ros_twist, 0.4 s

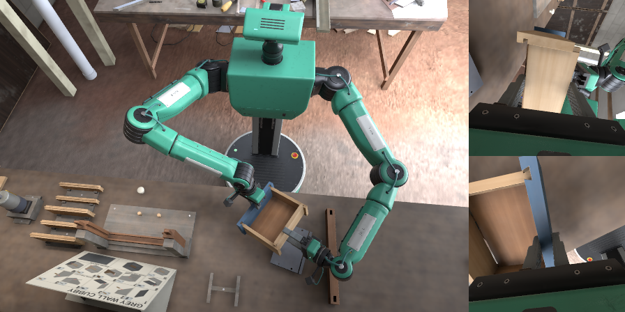R 534 -12 174, 14 24 -96, -49 -83 -28, 18. L 642 117 189, -49 -84 -25, -12 -22 97, 69. Base. Camera 899 13 1269, -46 -11 -88, -13 99 -5

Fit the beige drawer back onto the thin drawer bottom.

right_twist: {linear: {x: 0.000, y: 0.000, z: 0.000}, angular: {x: 0.00, y: 0.00, z: 0.00}}
right_gripper: {position: 0.000}
left_twist: {linear: {x: 0.005, y: 0.007, z: -0.034}, angular: {x: 0.00, y: 0.00, z: 0.00}}
left_gripper: {position: 0.059}
cmd_vel: {linear: {x: 0.000, y: 0.000}, angular: {z: 0.000}}
